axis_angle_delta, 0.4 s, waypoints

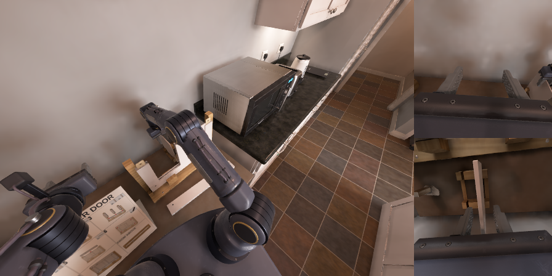R 642 -67 962, 2 -7 -100, -26 96 -7, 36. L 386 223 1229, 88 24 -41, 26 -96 0, 73. Base. Head -29 49. Camera 41 -37 1598, 58 -32 -75, -48 -88 0

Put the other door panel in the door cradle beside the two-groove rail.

right position: 0.0 0.0 0.0; gripper: 0.0
left position: 0.0 0.0 0.0
base: 0.0 0.0 0.0
head: 0.0 -0.1
